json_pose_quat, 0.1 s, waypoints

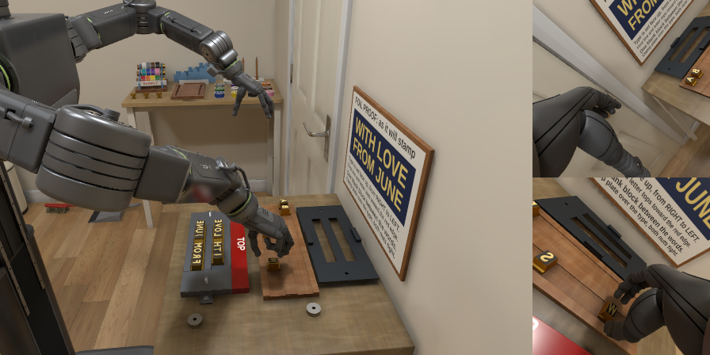R 532 -157 58, -1 0 -100, 100 -1 -1, 32, tips 12 17 104, 20 62 105, 5 62 105, -8 34 56, -18 33 50. L 529 264 213, 0 0 -100, -97 26 0, 81, tips 13 10 103, 18 -89 104, 3 -90 105, -11 -90 102, -24 -88 86. Base. Camera 462 -766 555, 9 88 -47, 99 -11 0
{"right": {"position": [0.532, -0.157, 0.058], "rotation": [0.003, -0.712, -0.702, 0.002], "gripper": 0.032, "thumb": [0.012, 0.017, 0.104], "index": [0.020, 0.062, 0.105], "middle": [0.005, 0.062, 0.105], "ring": [-0.008, 0.034, 0.056], "little": [-0.018, 0.033, 0.050]}, "left": {"position": [0.529, 0.264, 0.213], "rotation": [0.002, 0.608, -0.794, 0.000], "gripper": 0.081, "thumb": [0.013, 0.010, 0.103], "index": [0.018, -0.089, 0.104], "middle": [0.003, -0.090, 0.105], "ring": [-0.011, -0.090, 0.102], "little": [-0.024, -0.088, 0.086]}, "base": [0.000, 0.000, 0.000]}

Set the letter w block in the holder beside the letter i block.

{"right": {"position": [0.540, -0.160, 0.057], "rotation": [0.002, -0.713, -0.701, 0.000], "index": [0.020, 0.061, 0.105], "little": [-0.018, 0.033, 0.049]}}
